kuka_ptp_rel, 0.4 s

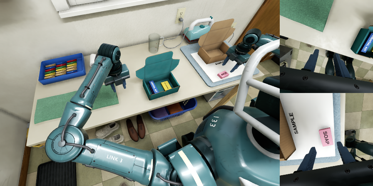R joints 112 82 -107 109 95 -94 116, 385 -416 105, -1 0 -100, -100 -2 1, 56. L joints 115 54 -99 98 106 -99 43, 459 274 200, 1 -1 -100, -1 -100 1, 40. Torso joints 360. Base. Camera 86 320 705, 50 -21 -84, -41 -91 -2

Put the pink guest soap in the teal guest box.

R: PTP_REL {A1 -0.18, A2 0.13, A3 -0.02, A4 -0.32, A5 0.18, A6 -0.05, A7 0.09}
L: PTP_REL {A1 0.01, A2 -0.06, A3 0.00, A4 -0.02, A5 0.01, A6 -0.01, A7 0.03}
